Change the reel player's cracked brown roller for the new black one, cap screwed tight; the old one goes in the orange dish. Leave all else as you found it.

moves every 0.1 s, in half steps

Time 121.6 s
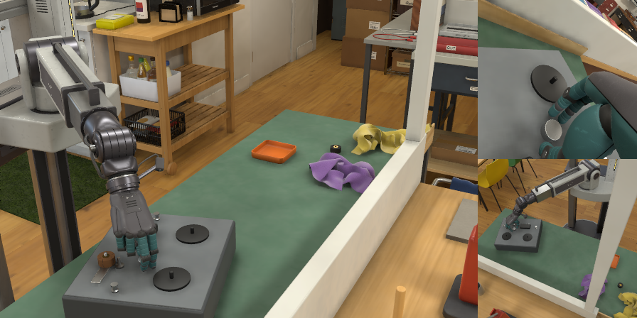C526 R456675495500600500541500409034t514523622i524572623m506572623r491530575l482532566e430624541

hold
Rt501498500i500502500m500501500l500501502
R502486500t501495500i500505500m500505500l500500502
R502468500t500494500i500506500m500506500
R484458498
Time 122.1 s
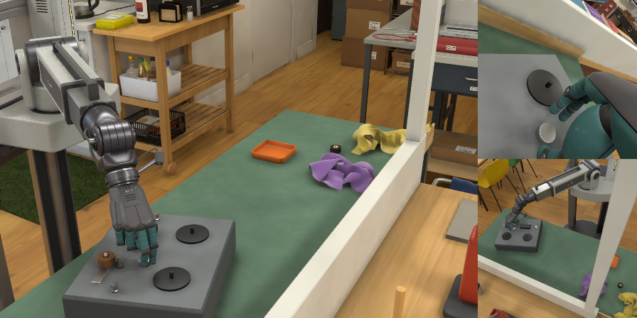C526 R455670495500600500541500409044t515518622i524577623m506577623r491531579l482532570e430621541

R457458498
R439472497
R429492496
R441500495
R461500496
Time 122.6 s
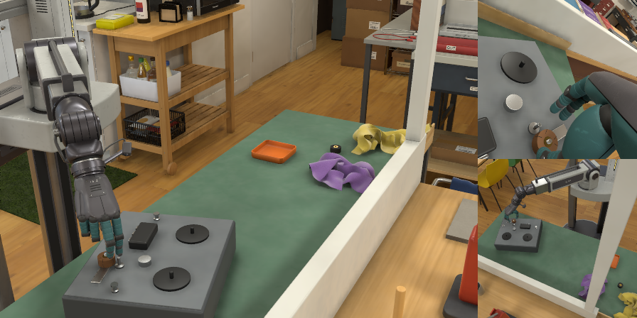C526 R439666494500600500541500409046t515517622i524578623m506578623r491531579l482532570e416616541

R482500499
R494500499500500500500
hold
hold
R502510500t500501500i500499500m500498500
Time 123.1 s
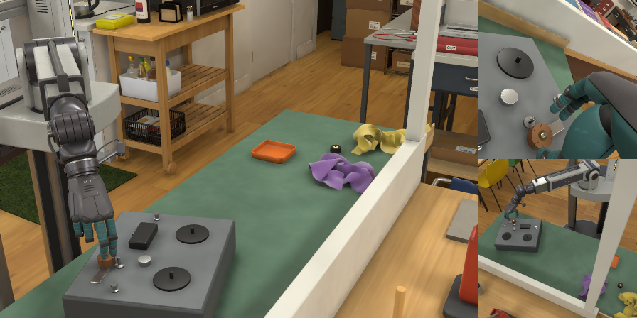C526 R437666494500600500541500409046t515517622i524578623m506578623r491531579l482532570e414616540

R502522500t500504500i500498500l500501500
R502526502t501509499i499496500m500495499r500499496l501500498
R502526502t500500501i500499500m500500499r500500499l500500501
R502522500m500501500
R502518500
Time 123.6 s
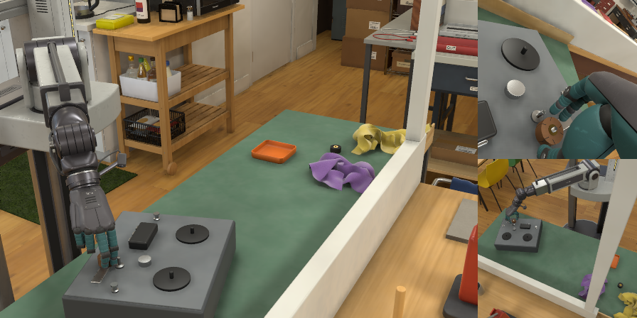C526 R437673494500600500541500409042t515519622i524576623m506576623r491531578l482532570e414621541

R502512500
Rt500499499
hold
Rt500503500i500499500m500498500
Rt500505500i500496500m500495500
Rm500495500
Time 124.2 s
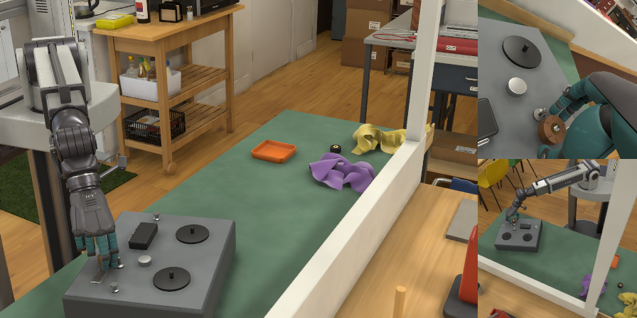C526 R437674494500600500541500409039t515521622i524575623m506574623r491531578l482532570e414623541

Rt500504500i500496500m500495500
Rt500504500i500496500m500495500
Rt500504500i500496500m500495500
Rt500501500i500496500m500499500
Rt500499500i500496500
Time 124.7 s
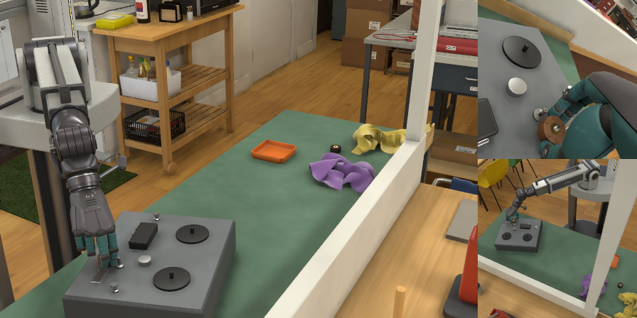C526 R437673494500600500541500409030t515524622i524569623m506569623r491531578l482532570e414623541

R502500500t500505499i499499500m500497499l501501500
Rt501512497i499498499m500494498r500499496l501500498
Rt502517495i499495499m500491497l502499496
Ri499493498r500499496
Rr500499496l502499496
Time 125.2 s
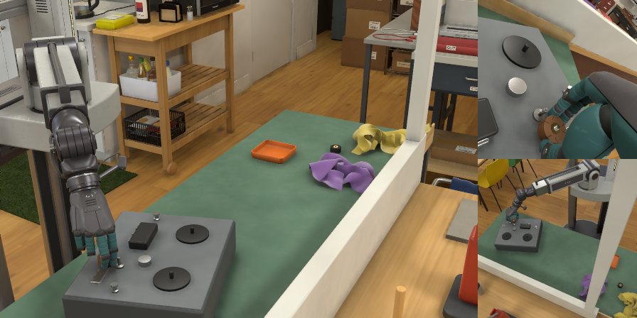C526 R437674494500600500541500409027t515526622i524569623m507568623r491531576l483531567e414623541

Ri499493499m499491497r500499496l501499496
Rr500499496l501499496
Rt501515496r500499496l501500496
Rr500499496
R502498500r500499496l501500498
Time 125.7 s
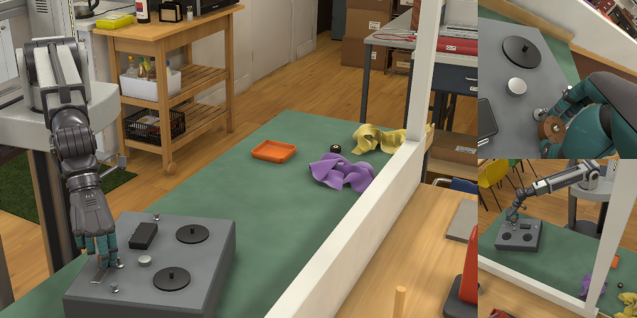C526 R437673494500600500541500409027t515526622i523569623m506568623r491529571l484530561e414623541

R502484500t500515496r500499496l500500498
R502470500
R502466500r500500496l500501499
R502466500
R502466500
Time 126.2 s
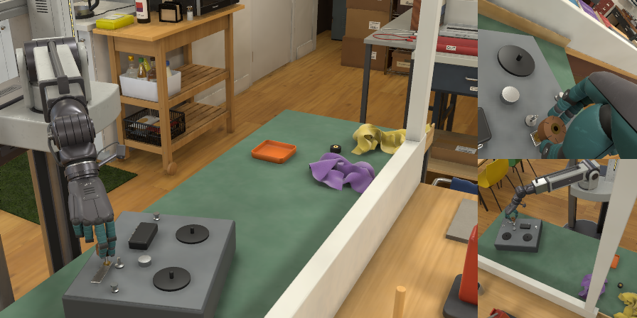C526 R437666494500600500541500409027t515526622i523568623m506568623r492528566l483531557e414617541

R502472500r500500497l501500500
R502484500
hold
hold
R515500520500498500500
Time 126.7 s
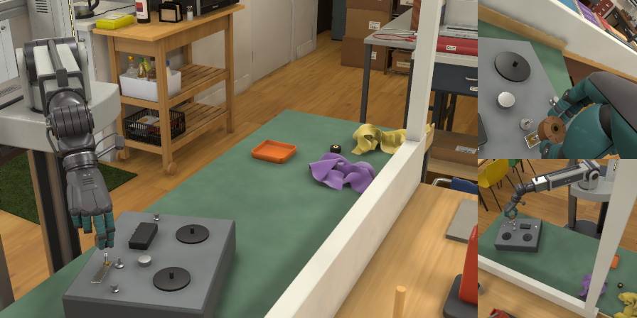C526 R437662494500600500541500409027t515526622i523568623m506568623r492528565l483531556e413613541

R527500543500494500500
R538500565500492500500
R546500580500490500500
R555500583500488500500
R560500578502488500500
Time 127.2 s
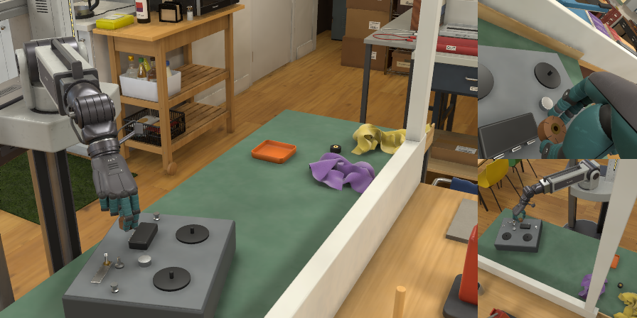C526 R447662512500600499548499412027t515526622i523568623m506568623r492528565l483531556e420614557

R570500564502488500500
R581500553502488500500
R586500550502488500500
R589500554500488500500
R588500562500488500500
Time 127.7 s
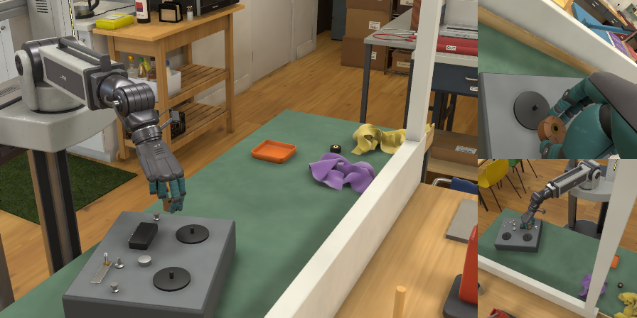C526 R468662529499600499558500418027t515526622i523568623m506568623r492528565l483531556e435613569

R587500568502488498500
R588500574502486498500
R584500579500486500500
R581500583500488500500
R580500589502488498500
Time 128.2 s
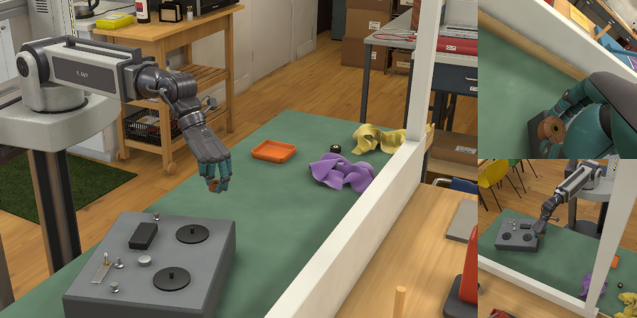C526 R492662551499600499567500426027t515526622i523568623m506568623r492528565l483531556e451613585

R577500594502488498500
R573500600502488500500
R568500605502488500500
R562500608502488498500
R557500613502488498500
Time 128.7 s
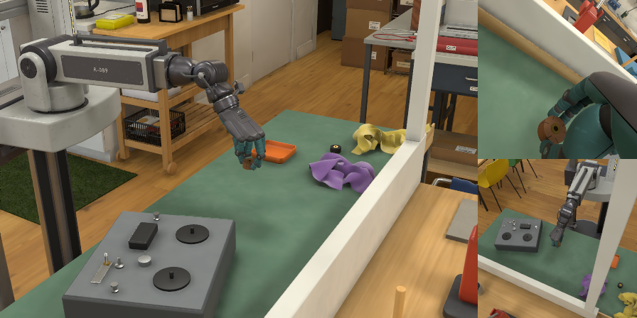C526 R509662577499600499574500433027t515526622i523568623m506568623r492528565l483531556e465613606

R551502614502488500500
R543502613502488500500
R539500614502488500500
R531500613502488500500
R525500614502486500500
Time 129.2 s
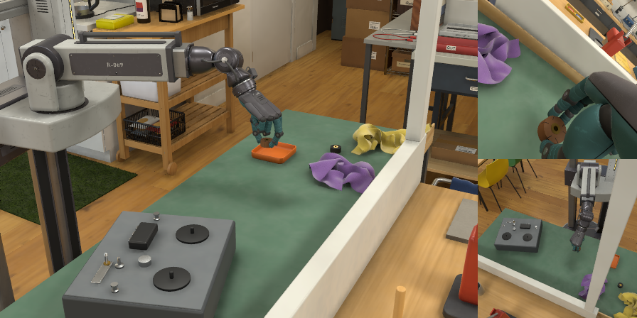C526 R521662612500600499582500442027t515526622i523568623m506568623r492528565l483531556e472613630

R518500611502486500500
R514500607502488500500
R509500604502488500500
R505500600504488499500
R500500597502488500500
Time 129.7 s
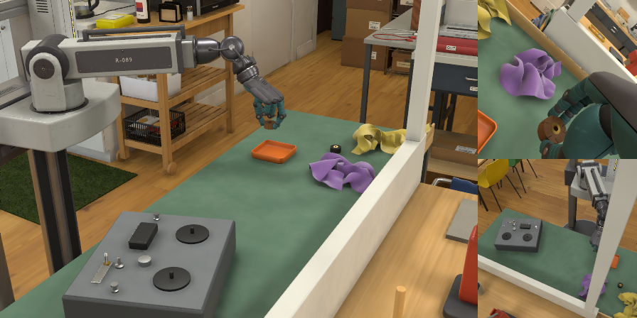C526 R524662643500600499588500453027t515526622i523568623m506568623r492528565l483531556e473613651

R500500593502488500500
R515500591502488502500
R533506586502488502500
R539532575502490500500
R533560558502492500500
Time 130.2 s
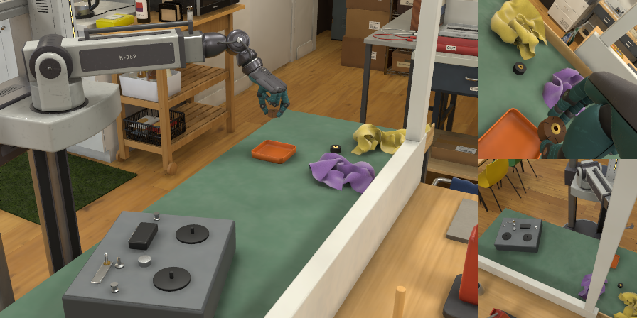C526 R528664666500600499592500462027t515526622i523568623m506568623r492528565l483531556e478616670

R521578531502494500500
R507586509
R502572498
R501546496
R501522496
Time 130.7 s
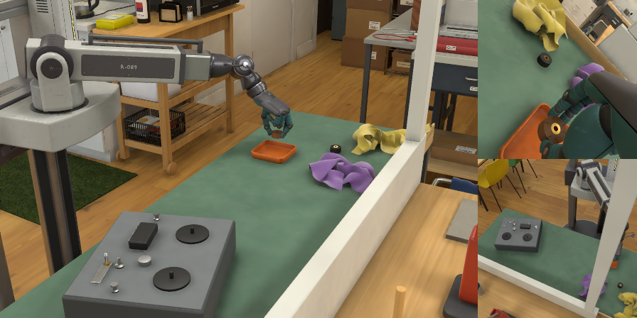C526 R531684673500600499594500465027t515526622i523568623m506568623r492528565l483531556e480631673

R499506496
hold
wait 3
R501500496
hold
Rt500515496m500492498r500501498
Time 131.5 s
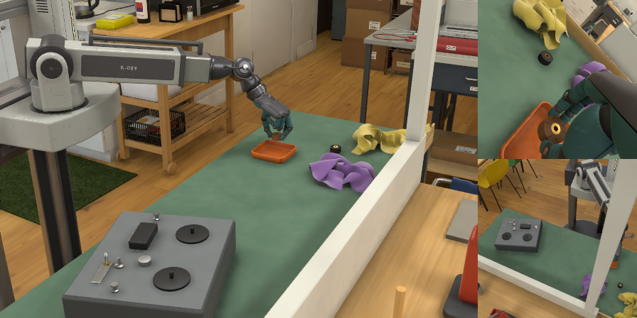C526 R531685673500600500594500465027t515526622i523568623m506568623r492528565l483531556e480632672

hold
hold
R497512490
R491526483
R491532481
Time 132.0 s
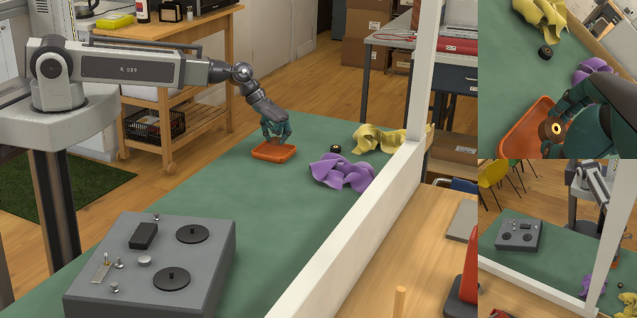C526 R530689671500600500594500465027t514526622i523568623m506569623r492529564l483531556e479634671

R491534483
R492532485
R492526487t501511497i500495499m500493498
R497514490t500504499i500498499m500498499r500500499
R499504494t500499500i500501500m500501500r500500501l500500501
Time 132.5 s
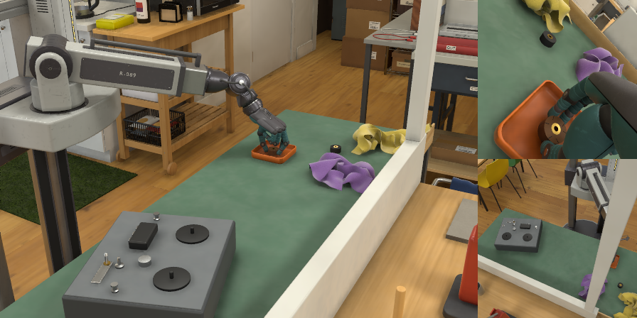C526 R528695668500600500594500465028t514525622i524569623m506569623r492529565l483531556e477640668

Rr499500500l499500500
Ri500501500m500501500r500500499l500500499
Rt500499500i500501500m500501500r500500499l501500500
Rt500497500i500503500m500503500l501500500
Rt500493500i500506500m500506500r500500503l500500502
Rt501494500r500499505l500500509
Rt501497500r499501509l500500507
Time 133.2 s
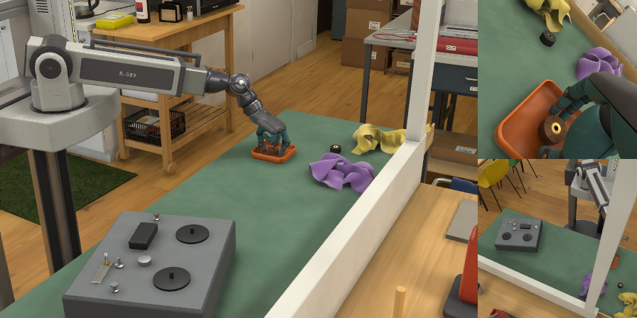C526 R528695668500600500594500465042t514519622i524576623m506576623r492528569l483530561e477640668

Rl499501509
hold
Rr500501503l500501505
Rr500501502
Rm500500499r500501502l500501502
Rl500501502
Rl500501502
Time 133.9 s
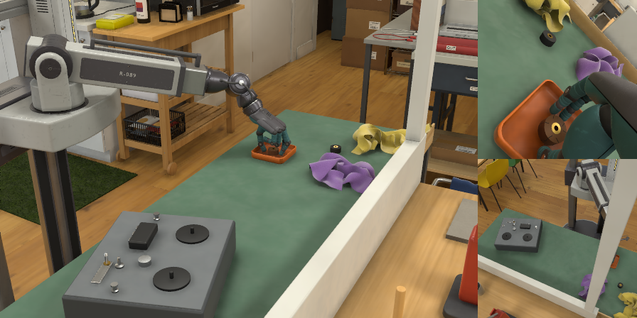C526 R528695668500600500594500465043t514518622i524576623m506576623r491531577l482532569e477640668

R502496498t501498500i500502500m500502500
R502480498t501497500i500504500m500504500
R502462498
R508440499500502500500t500498500
R522428499500504500500
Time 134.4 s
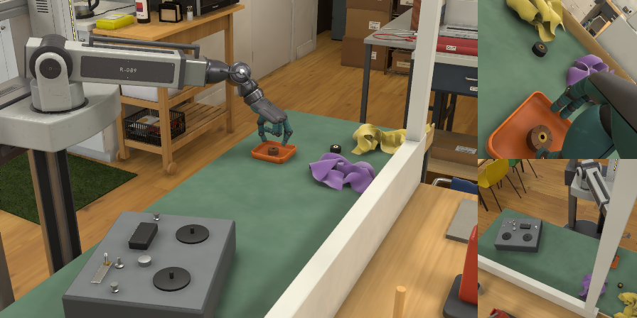C526 R529687668500600500593500464049t515516622i524580623m506580623r491531578l482532570e478633669

R551444503500508500500
R577468503500512500500
R594486504500514500500
R598496504500514500500
R598500504500514500500
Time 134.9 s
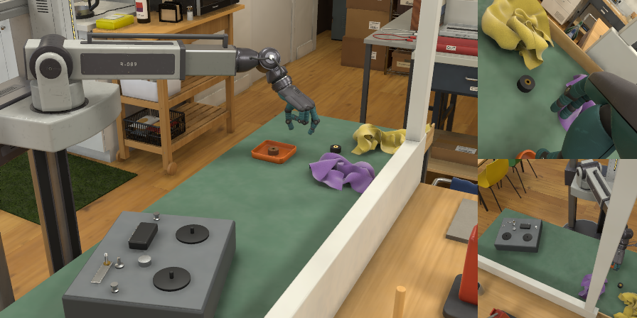C526 R552678670499600499588501453050t515515622i524580623m506580623r491531578l482532570e499627673

R596500504500516498500
R594500506500516498500
R592504505500514498500
R577520503500512498500
R555534500500508500500
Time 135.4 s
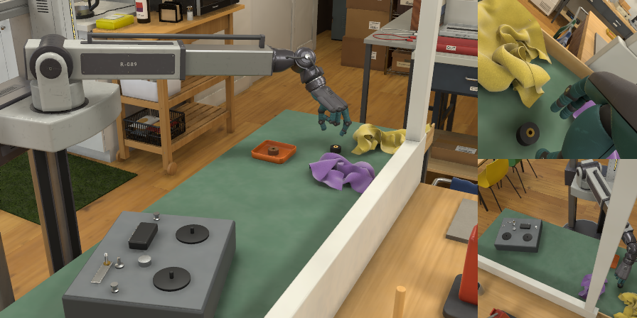C526 R576682672499600499581500441050t515515622i524580623m506580623r491531578l482532570e526629679

R526536500
R506530499502502498500
R500518498
R500506498
hold
hold
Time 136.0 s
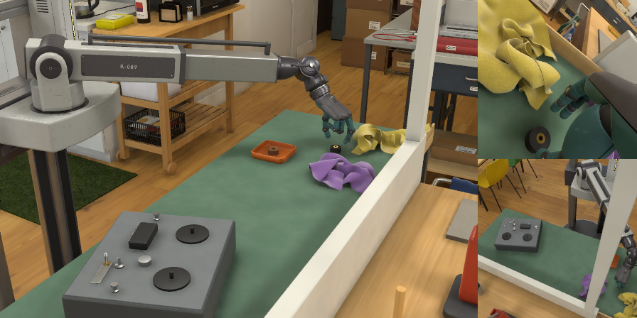C526 R578687672500600500580500440050t515515622i524580623m506580623r491531578l482532570e530634680

hold
R498514498t500502500i500497500m500499500
R496528499t500501500i500499500
R496530499t500506499i500497500m500498500r500500499l501500500
R498526498t499500500i500499500m500499500r500501500l500500501
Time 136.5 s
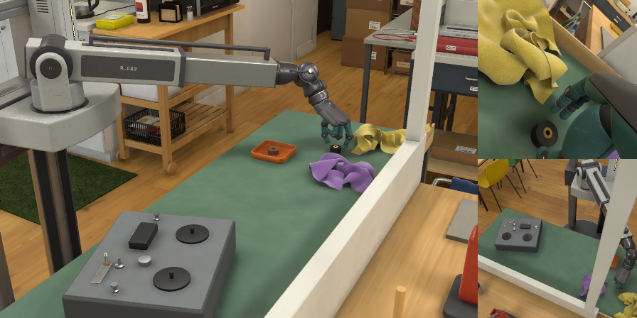C526 R577693673500600500580500440045t515519622i524578623m506579623r491531578l482532570e529638680

R500524498t500499500
R500520498t500504500i500497500m500497500r500500499l501500500
R500512498t500499500i500499500m500499500r500499500l501501500
Rt500501500i500499500m500499500
Rt500499500i500501500
Rt500503500i500497500m500497500l500500501
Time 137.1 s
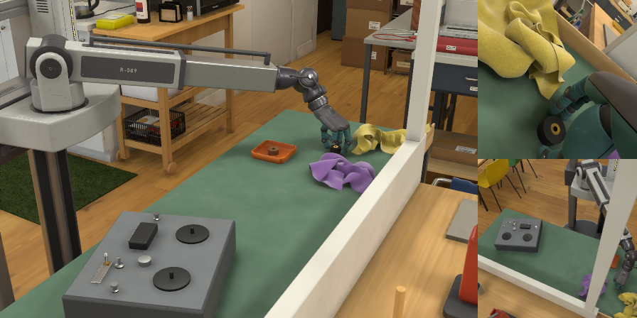C526 R577696673500600500580500440043t515519622i524576623m506577623r492531579l482533570e529642680

Rt500504500i500496500m500496500r500500499
Rt500504500i500495500m500496500
Rt500504500i500496500m500496500
Rt500504500i500496500m500496500
Rt500504500i500496500m500496500
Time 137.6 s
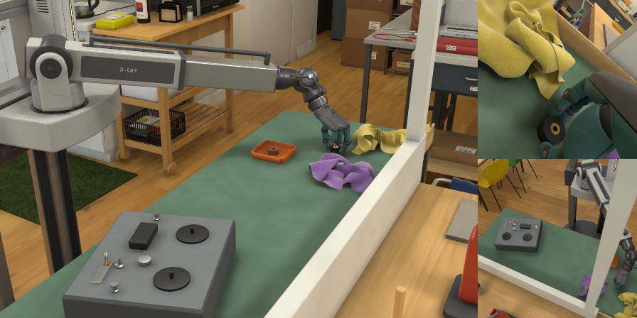C526 R577696673500600500580500440031t515524622i524570623m506571623r492531578l482532571e529642680

Rt500504500i500496500m500496500
Rt500499500i500501500m500496500
Rt500504499i499498500m500499500
Rt501510497i499495499m500497499r500499497l501500498
Rt501515496i499493499m500495498r500499496l502499496
Rt501511497i500494499m500496498r500499496
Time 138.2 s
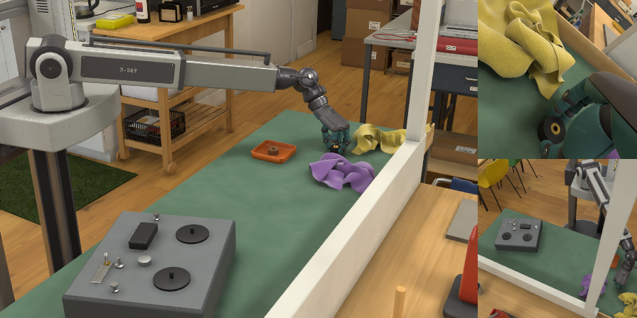C526 R577696673500600500580500440028t515526622i524568623m506569623r492530576l483532567e529642680

Rt501511497i499493499m500495498r500499496l502499496
R500492498t501512497m500494498r500499496l501499496
R500478498r500499496l501499496
R502462498r500499496l501499496
R502450498t501513497r500499496l501500497
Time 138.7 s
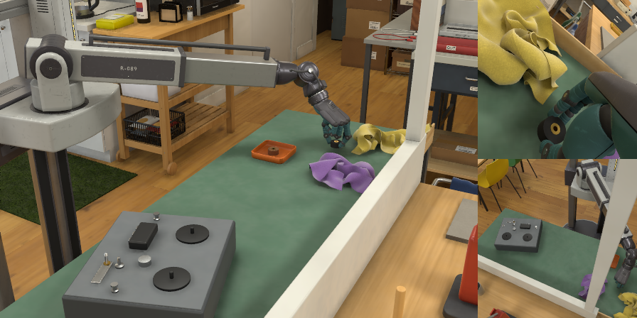C526 R577692673500600500580500440027t515526622i524568623m506569622r492529571l484530562e529638680

R500452498r500499496l500500497
R500466498r500499496
R502478498i499492498r500500496l500501498
R500492498t502514496m500493498
Rr500500497
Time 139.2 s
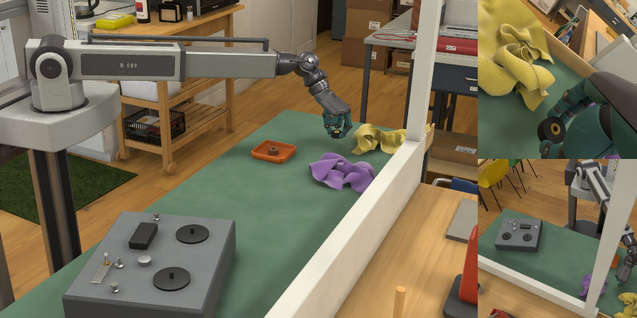C526 R577683673500600500580500440027t515526622i524568623m506568622r492528566l483531557e529631680

hold
Rt502515496r500500497
R502488498
R502466498
R497438496
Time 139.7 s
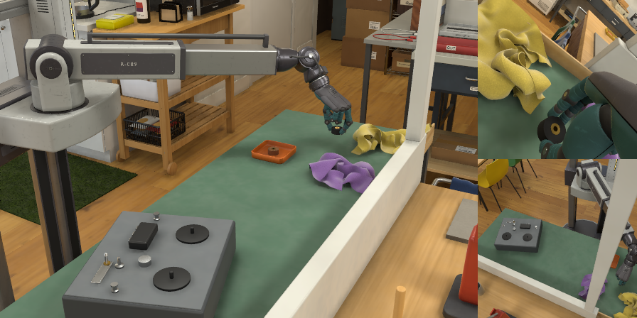C526 R577678673500600500580500440027t515526622i524568623m507568623r492528564l483531557e529628680

R495414493
R482414474
R462432449500504500500
R445460431500506500500
R438482420500506500500
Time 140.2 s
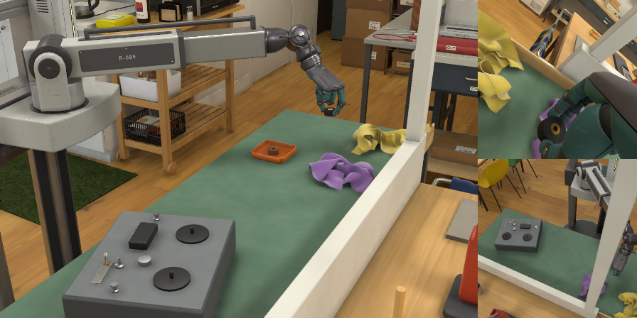C526 R568661661500600500579500438027t515526622i524568623m507568623r492528564l483531557e521612671

R435496417500508502500
R435500417498508502500
R435500417498506500500
R433500415500506500500
R435500417500508502500
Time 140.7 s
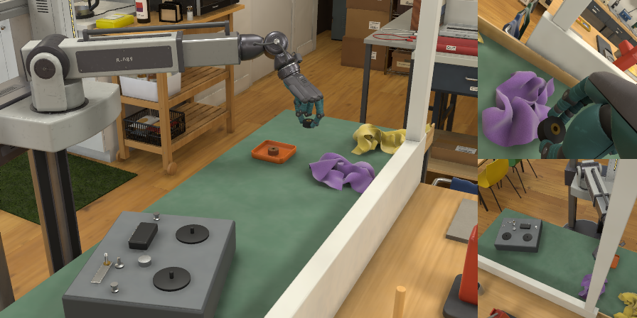C526 R551661640500600500575500434027t515526622i524568623m507568623r492528564l483531557e503612653

R435500417500508502500
R435500415498508500500
R435500417498508500500
R433500417500506502500
R435498417500506502500
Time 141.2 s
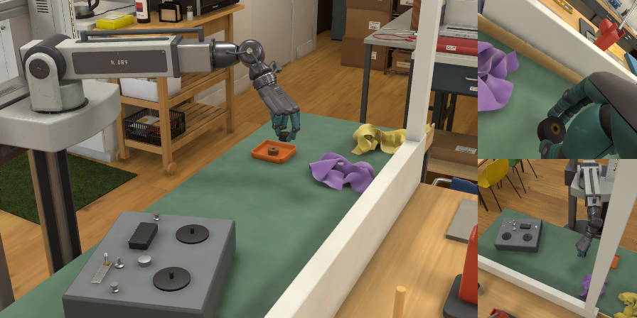C526 R533661616500600501570500429027t515526622i524568623m507568623r492528564l483531557e486612635

R435498415498508500500
R433500415498508500500
R435500417500506500500
R435500415500506500500
R438500412498508502500
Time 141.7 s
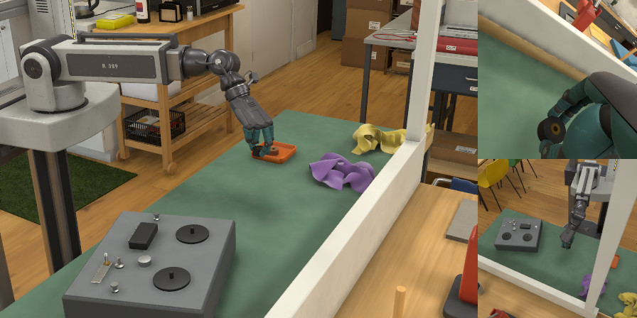C526 R515661593501600501566500424027t515526622i524568623m507568623r492528564l483531557e470612618

R450500408498508502500
R456500407500508500500
R453500404498508500500
R449500402498508502500
R446500405498508502500
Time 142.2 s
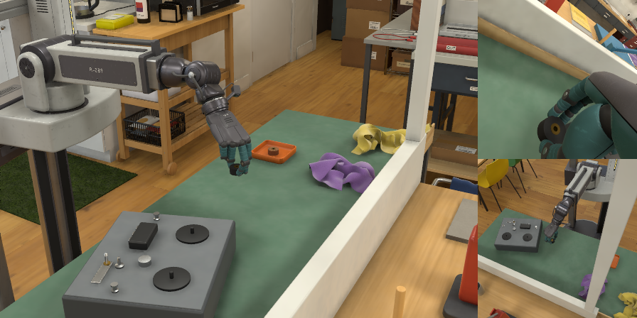C526 R501661567500600500560500420027t515526622i524568623m507568623r492528564l483531557e460612598

R440500410498506500500
R434502411498506500500
R431502413500508500500
R429500419500508500500
R426500422498508500500
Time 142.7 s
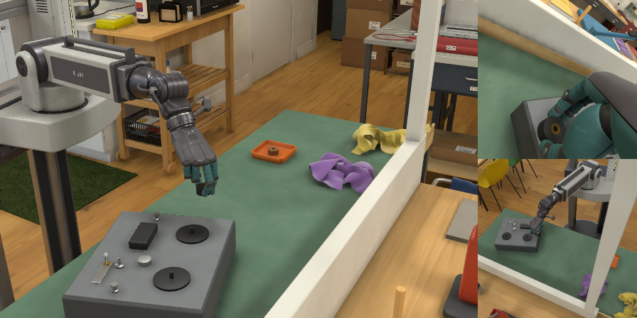C526 R481661540500600501554500416027t515526622i524568623m507568623r492528564l483531557e446612580

R422500427498508502500
R419500431498508502500
R418500435498506500500
R422500435500506500500
R428500426500508502500
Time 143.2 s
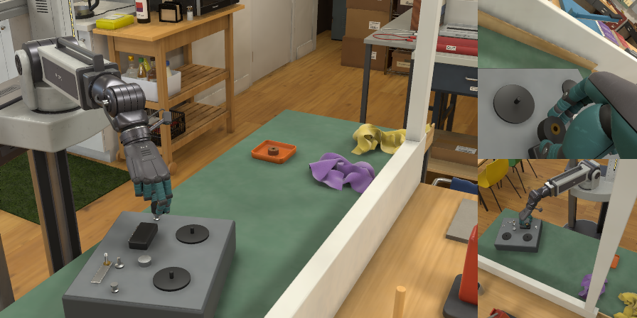C526 R458661521501600501548500412027t515526622i524568623m507568623r492528564l483531557e429612565

R436500421498508502500
R437500418498508502500
R438500420498508502500
R440500422498506500500
R450504435498506500500
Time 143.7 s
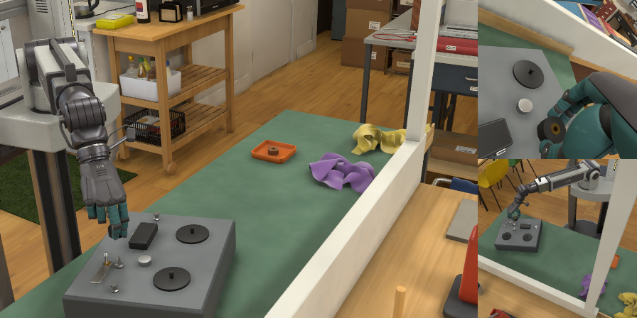C526 R441661498500600500542500409027t515526622i524568623m507568623r492528564l483531557e417612546

R467512454
R482520474500502502500
R495526491
R502522500
hold
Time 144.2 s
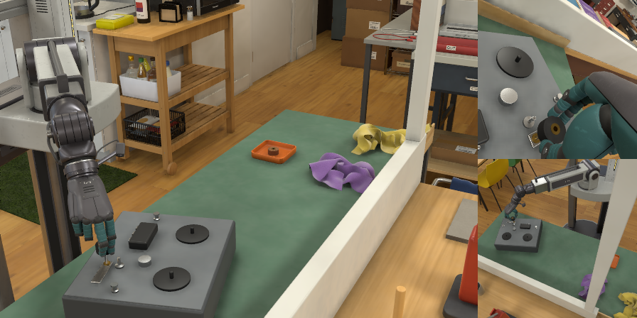C526 R437666493500600500541501409027t515526622i524568623m507568623r492528564l483531557e414616540

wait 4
R504500501
hold
hold
hold
R502502500t501516495i500493499m499492498r499501498
